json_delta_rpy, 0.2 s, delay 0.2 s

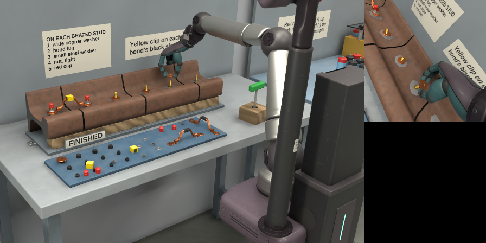R 685 -52 941, 0 0 -100, 86 51 0, 23, tips 15 27 124, 24 65 125, 6 65 125, -10 42 60, -22 40 54. Base. Camera -711 1003 1539, 71 -57 -41, -61 -79 4

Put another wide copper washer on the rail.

{"arm": {"position": {"x": -0.2, "y": 0.6, "z": -0.3}, "grip": 0.09}}
